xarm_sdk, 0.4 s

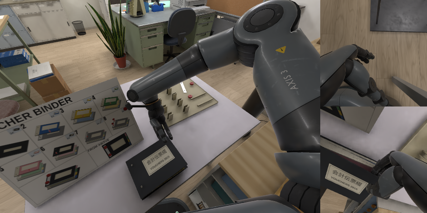R 365 -61 794, -91 -30 -30, 33 -7 -94, 16, tips 17 30 123, 25 64 125, 6 62 125, -14 61 121. L -86 325 323, 69 -11 -72, 56 -54 62, 96, tips 17 13 122, 29 -106 123, 6 -107 125, -18 -107 121. Base. Head -8 48. Camera 128 -11 1263, 66 -9 -74, -14 -99 0
right.set_servo_cartesian([365.3, -60.7, 793.7, -107.7, 9.7, 105.3])
right.set_gripper_position(142)
right.move_thumb(16.8, 30.0, 123.4)
right.move_index(25.0, 63.6, 124.5)
right.move_middle(5.6, 61.5, 124.7)
right.move_ring(-13.9, 61.3, 120.8)
left.set_servo_cartesian([-86.4, 325.5, 322.8, 139.0, -18.2, 61.3])
left.set_gripper_position(850)
left.move_thumb(16.9, 12.7, 121.9)
left.move_index(29.1, -106.0, 123.5)
left.move_middle(5.6, -106.9, 124.6)
left.move_ring(-18.0, -107.0, 121.0)
base.move(0.0, 0.0, 0.0)
head.move(-8.0, 47.9)

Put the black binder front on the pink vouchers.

right.set_servo_cartesian([371.8, -80.1, 793.3, -112.7, 12.2, 105.3])
right.set_gripper_position(286)
right.move_thumb(16.8, 23.6, 123.6)
right.move_index(25.6, 70.6, 124.3)
right.move_middle(5.6, 74.9, 124.7)
right.move_ring(-15.2, 70.7, 121.0)
left.set_servo_cartesian([-86.0, 325.3, 322.6, 139.0, -18.2, 61.2])
left.move_thumb(16.8, 12.6, 122.0)
left.move_index(29.1, -105.9, 123.5)
head.move(-7.9, 47.9)
